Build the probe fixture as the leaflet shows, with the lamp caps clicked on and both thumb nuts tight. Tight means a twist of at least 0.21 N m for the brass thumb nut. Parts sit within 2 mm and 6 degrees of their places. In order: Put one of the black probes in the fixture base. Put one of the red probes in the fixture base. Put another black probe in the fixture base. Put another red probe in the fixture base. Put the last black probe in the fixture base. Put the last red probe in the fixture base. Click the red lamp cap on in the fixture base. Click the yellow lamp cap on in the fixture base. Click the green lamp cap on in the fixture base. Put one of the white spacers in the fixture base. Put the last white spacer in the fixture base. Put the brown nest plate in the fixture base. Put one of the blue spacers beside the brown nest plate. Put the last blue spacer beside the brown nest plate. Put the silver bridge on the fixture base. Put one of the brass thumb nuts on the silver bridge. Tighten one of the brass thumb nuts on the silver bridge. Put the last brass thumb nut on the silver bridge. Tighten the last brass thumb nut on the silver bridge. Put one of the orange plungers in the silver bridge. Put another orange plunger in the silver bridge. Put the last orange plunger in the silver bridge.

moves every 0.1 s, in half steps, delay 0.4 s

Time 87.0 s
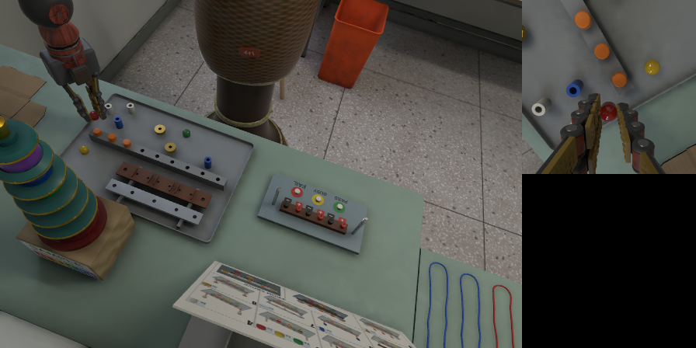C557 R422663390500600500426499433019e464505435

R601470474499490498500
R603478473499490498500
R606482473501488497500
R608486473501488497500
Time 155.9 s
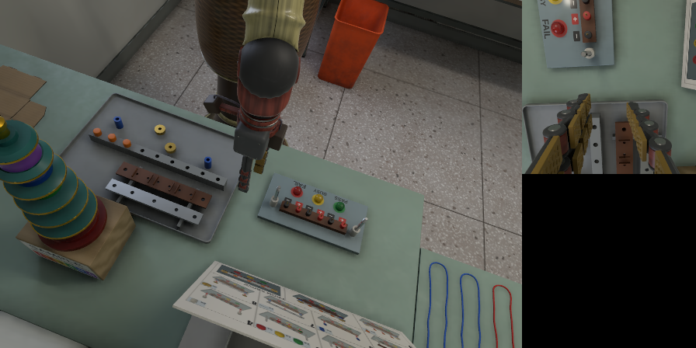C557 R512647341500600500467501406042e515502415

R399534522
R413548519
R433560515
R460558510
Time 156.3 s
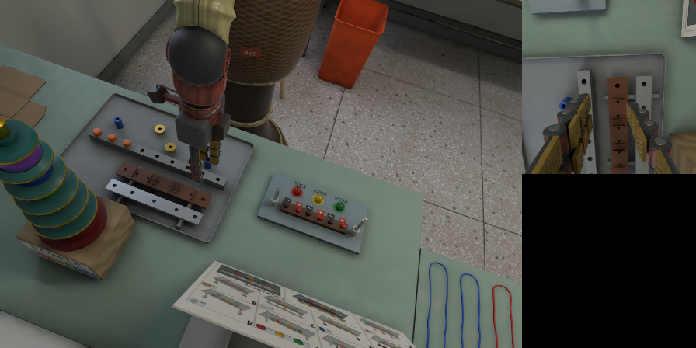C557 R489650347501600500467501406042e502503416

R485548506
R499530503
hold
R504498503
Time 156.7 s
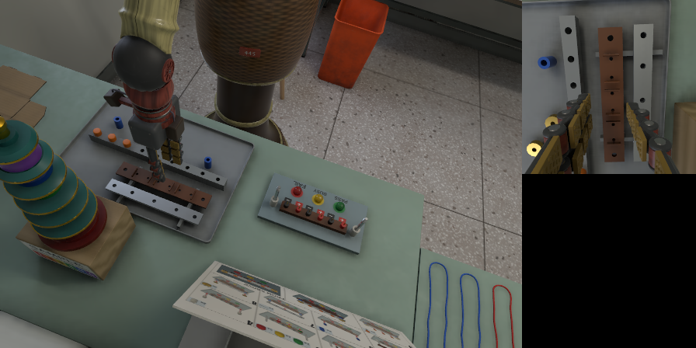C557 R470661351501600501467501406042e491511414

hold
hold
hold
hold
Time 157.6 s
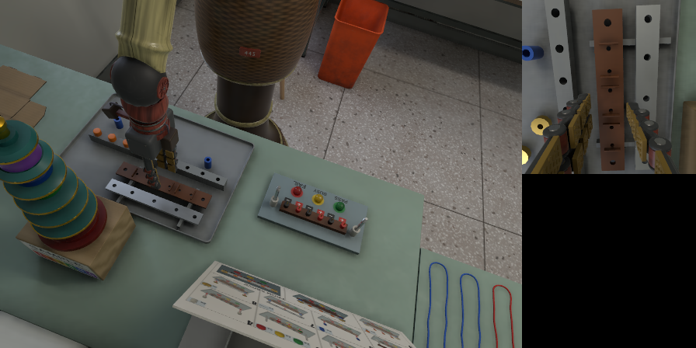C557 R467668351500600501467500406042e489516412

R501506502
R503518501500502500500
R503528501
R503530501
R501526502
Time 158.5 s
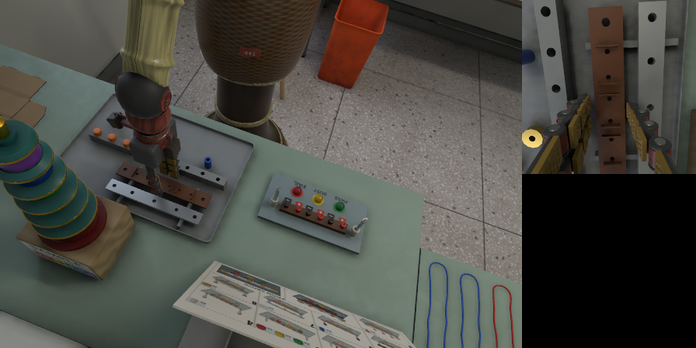C557 R468675350500600501466501406042e488521409

hold
R501496502500500500481
hold
hold
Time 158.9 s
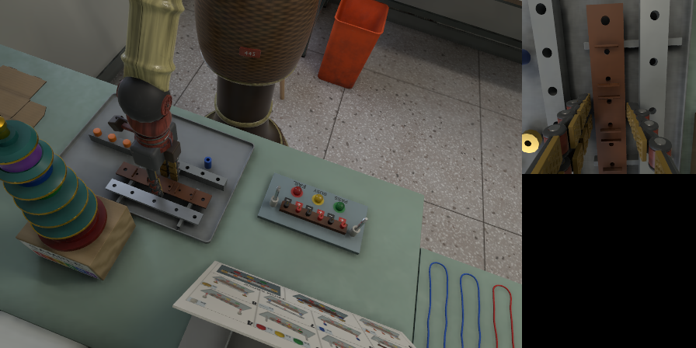C557 R468677351500600501466501406042e488522409

hold
hold
hold
hold
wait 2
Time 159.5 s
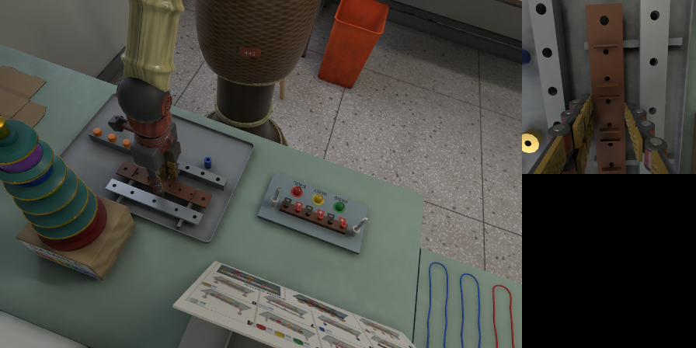C557 R468677351500600501466501406036e488522409

hold
R501478502
R501456502
R507430501
R516416501
R536412495500500500500
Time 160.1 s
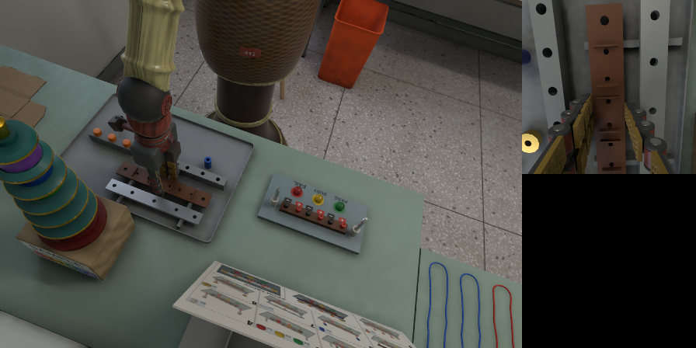C557 R468677351500600501466501406035e488522409

R557418492
R578432488
R589444485
R596456485
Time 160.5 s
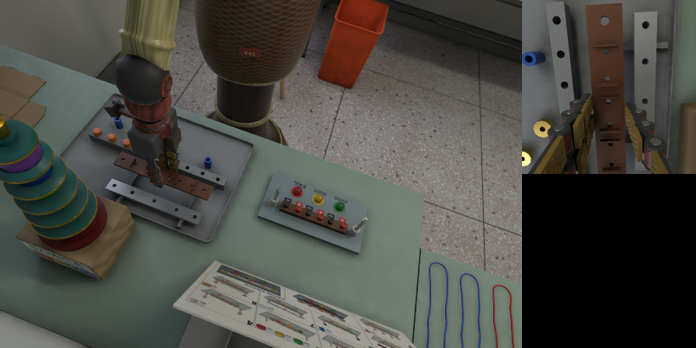C557 R469664350500600500466500406035e490513413

R598462484
R601470485
R601476485499498498500
R601480485
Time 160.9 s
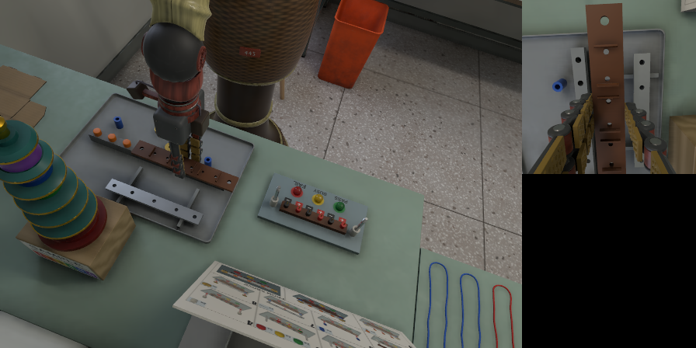C557 R485650348499600500466500406035e500503417

R601482485
R601486485
R601490485
R601494485
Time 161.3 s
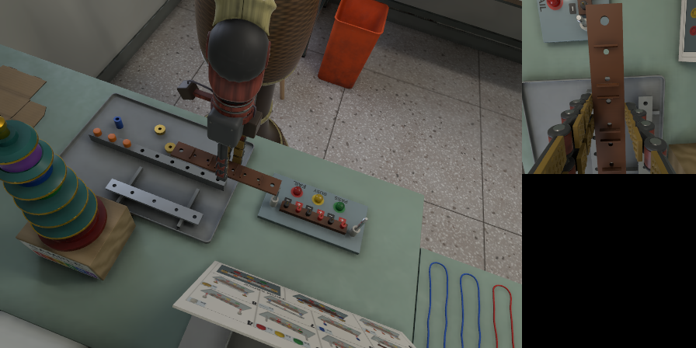C557 R506643343499600500467500406035e512500418

R601500485501498497500
R598510484
R592522485
R571538492
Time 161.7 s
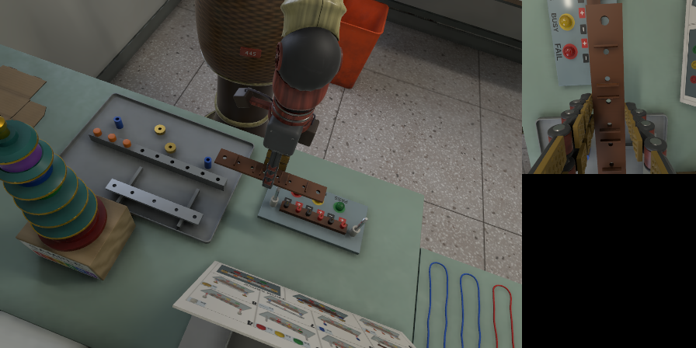C557 R529641339499600500467500406035e524500417

R547548495
R521546498
R504536500
R498516501
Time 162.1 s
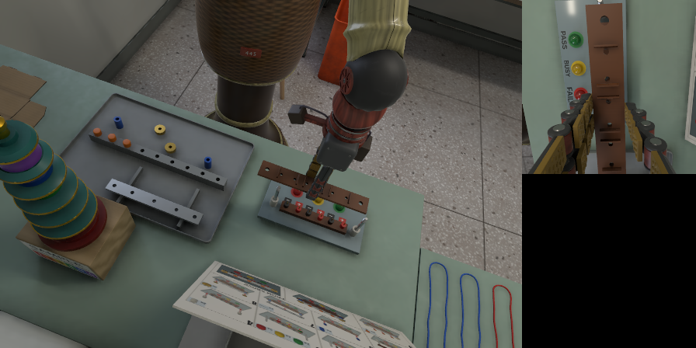C557 R551644335499600501468501405035e535505413

hold
R497496504
hold
hold
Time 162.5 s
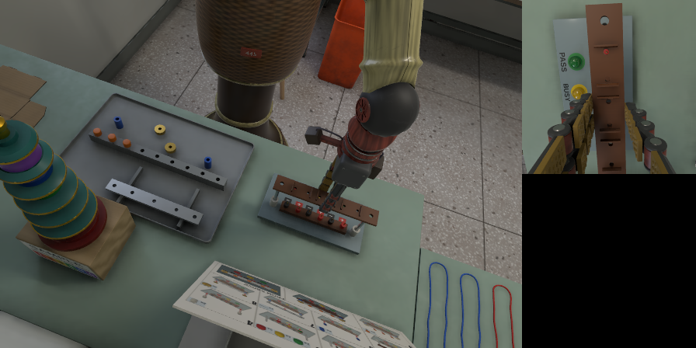C557 R558654334500600501468501405035e539513409

hold
R495496503
hold
hold
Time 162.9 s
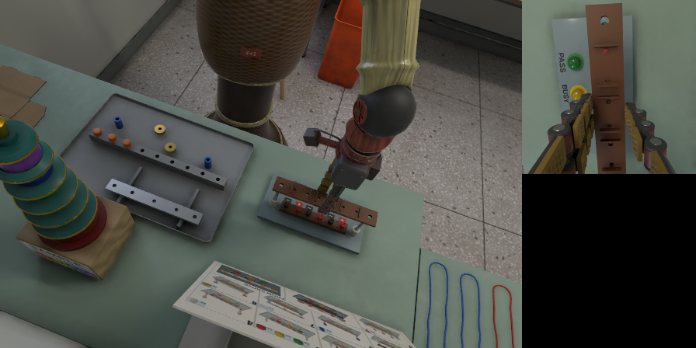C557 R558655334500600500468501405035e539513409

hold
R497498504
R497502504
R496506505
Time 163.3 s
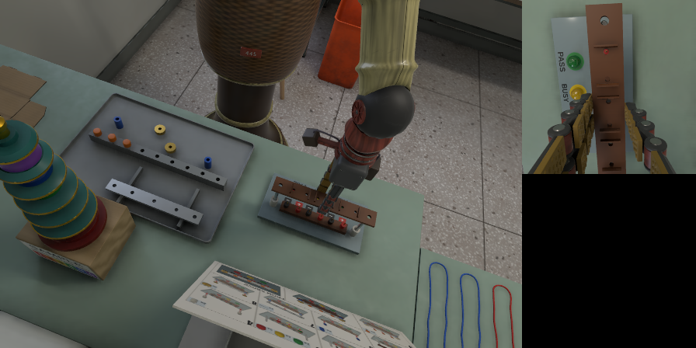C557 R557655334500600501468501405035e539513409

R496506505
R497506504498500501500
R499506503
R497510504
R498508501
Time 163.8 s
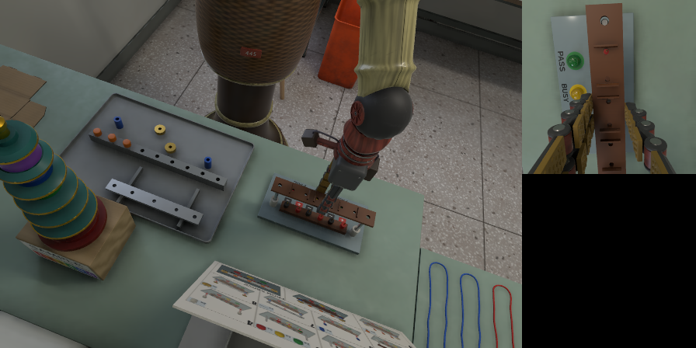C557 R557656334500600501468501405035e539514408

R498506501
R497506504
R497504504
hold
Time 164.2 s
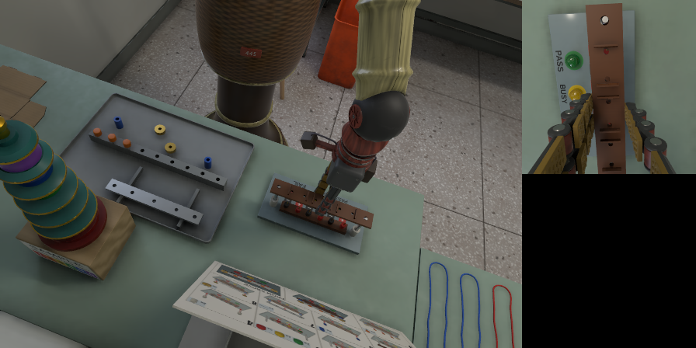C557 R557658335500600500468500405035e539515408

hold
R500500504
hold
R503500505
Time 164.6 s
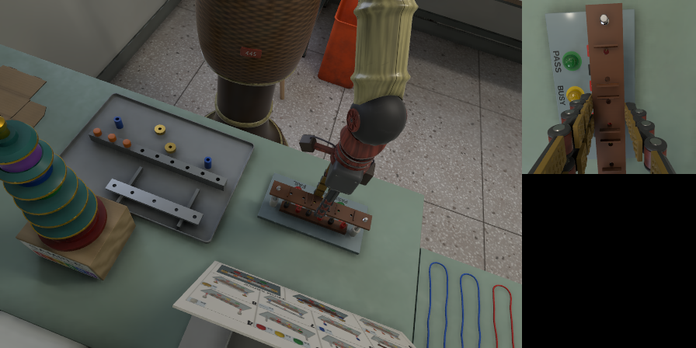C557 R557660334500600500468500405035e539516407

hold
R500496504
hold
R497498504
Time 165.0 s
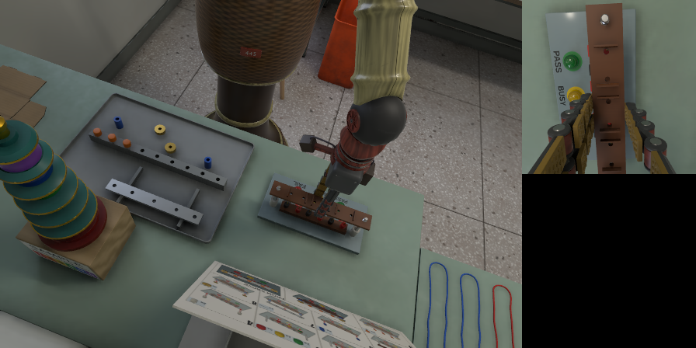C557 R557661335500600500468500405035e540516407

R496500502
hold
hold
R496496502500500500500
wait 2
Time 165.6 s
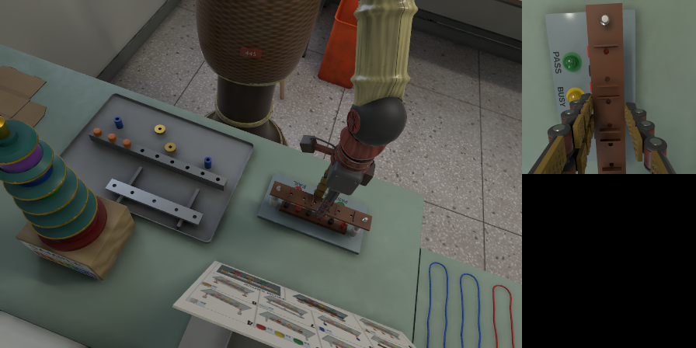C557 R557661335500600500468500405035e540517407

R499504503
R499512503
R498522501
R498526501
R499526503
R497520504
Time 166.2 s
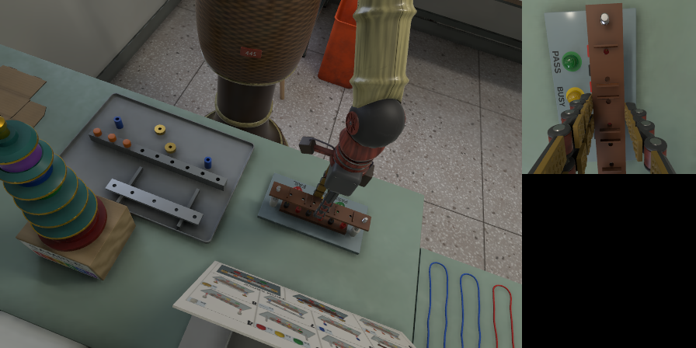C557 R557662335500600500468500405035e540517407

R497514504
R497508504
R499502503
hold
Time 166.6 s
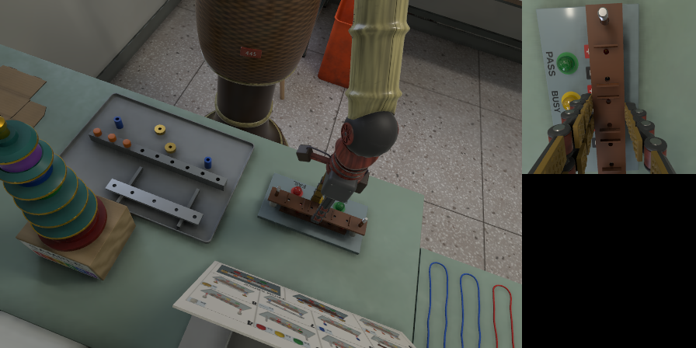C557 R557668334500600500468500405035e540522405

hold
hold
R496496502500500500510
R496496502500500500509
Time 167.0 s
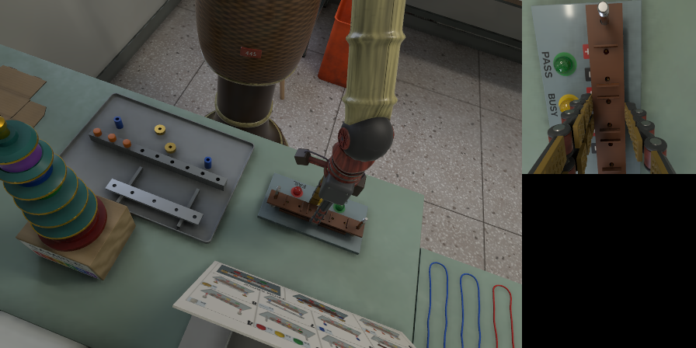C557 R557671335500600500468500405035e540524404

hold
hold
hold
R499496503
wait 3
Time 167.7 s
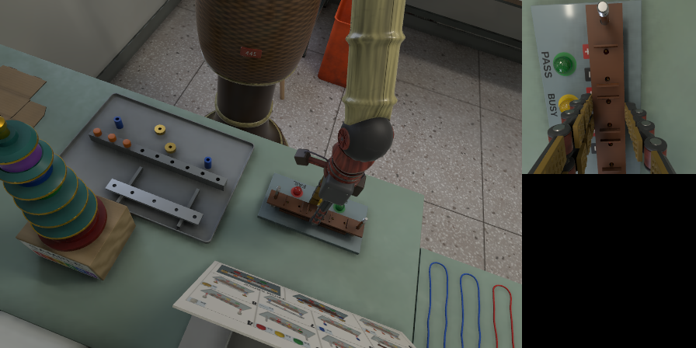C557 R557671335500600500468500405037e540524404

R498494501
hold
hold
R497484504
R499466503
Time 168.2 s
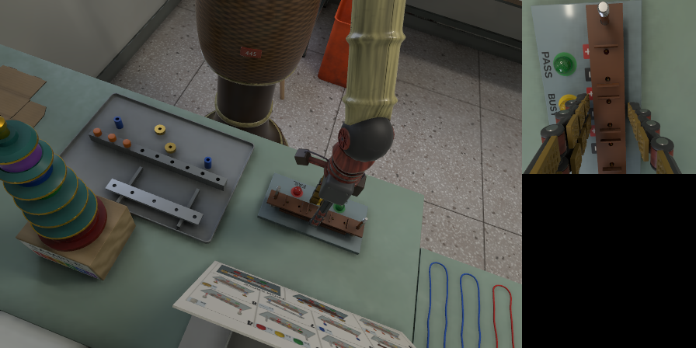C557 R557671335500600500468500405045e540524404

R499442503
R497420504500502500500
R488412507500510500500
R472422515500520500500
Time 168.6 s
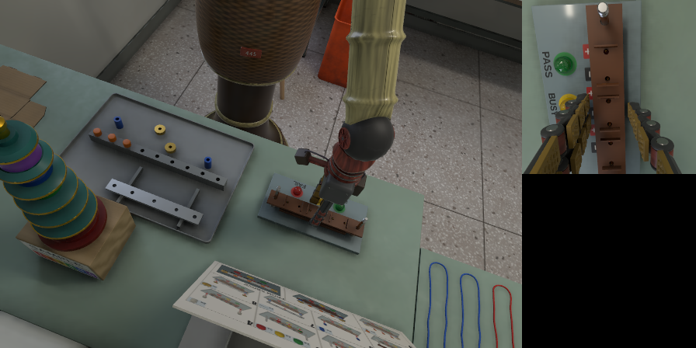C557 R557670335499600500468500405044e540523404

R452440525502526499500
R432456534502532499500
R421474539502536499500
R419486540501536502500
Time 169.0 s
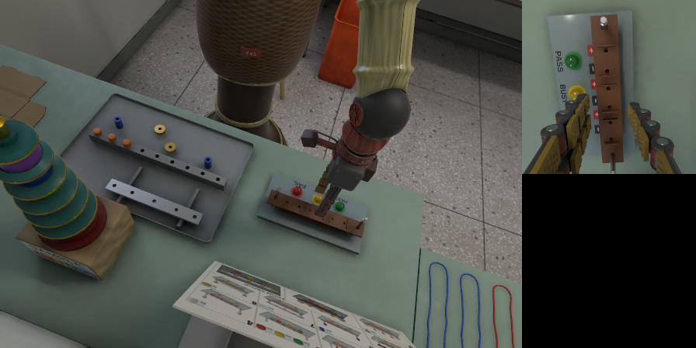C557 R556655335500600500465499406044e539512410

R422494541501536502500
R426498539501536502500
R427504541501536502500
R427506538500536500500
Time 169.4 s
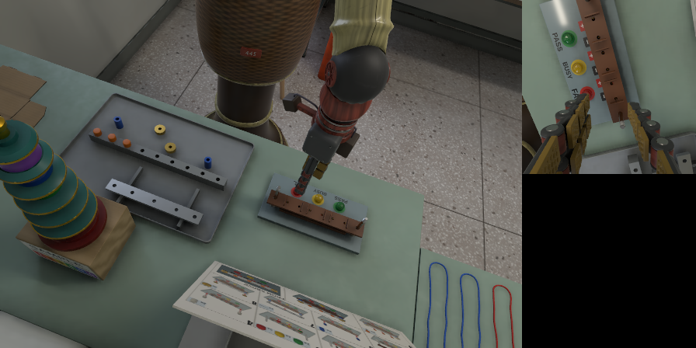C557 R543646342501600500444500417044e531502416

R427508538500536500500
R427510537501536502500
R427514538501536502500
R427516538501536502500
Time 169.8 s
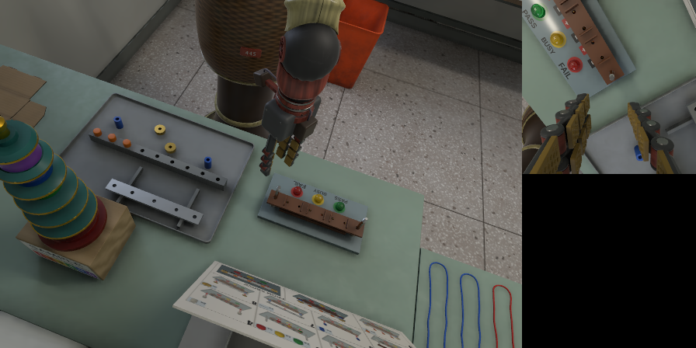C557 R527646350500600500424500436044e523498420

R426526539501536502500
R425534537500536500500
R433548536500534500500
R450560529501530502500
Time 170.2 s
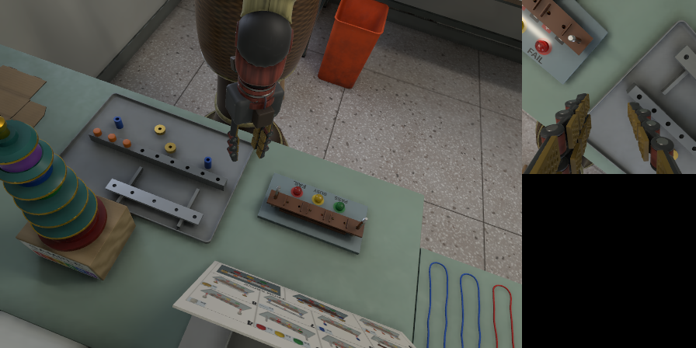C557 R512649358500600500409500459044e514496423

R469558519501522502500
R487546509499512503500
R497528504498504501500
hold
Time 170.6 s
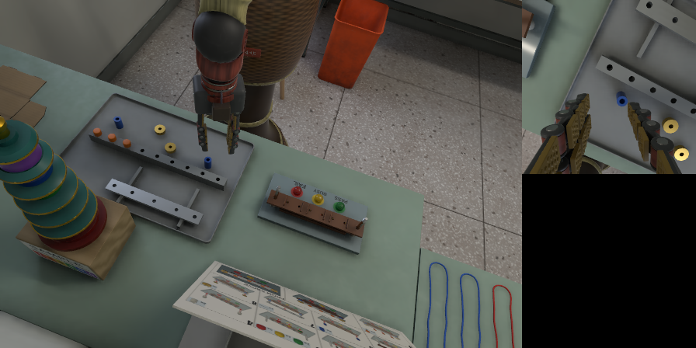C557 R496657366501600500401501485044e505500422

hold
hold
hold
hold
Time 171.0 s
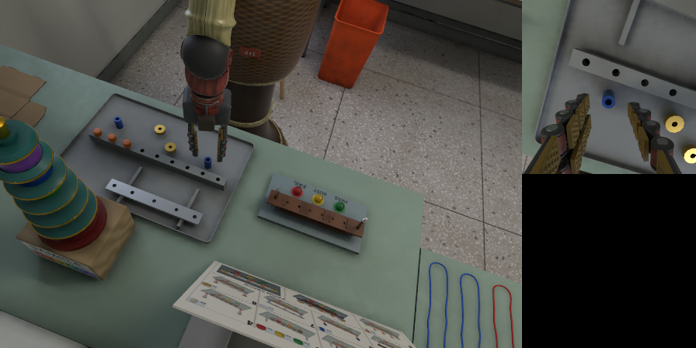C557 R492668369500600501400500496045e502507418

hold
R501498502
hold
hold
R501496502
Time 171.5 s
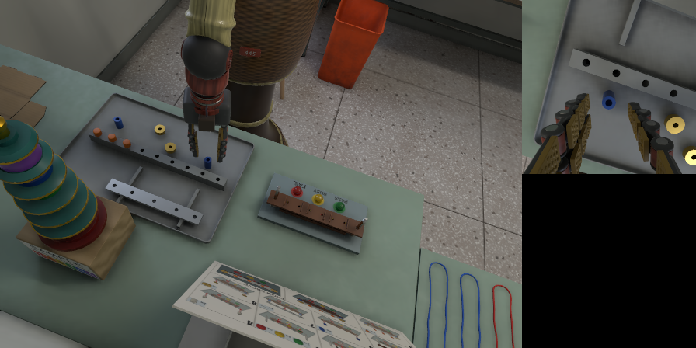C557 R492668369500600500400500496044e502507418

hold
R500498500500500500490
R499508498500502500500
R499520498
R498530501
R499532503
R499526503
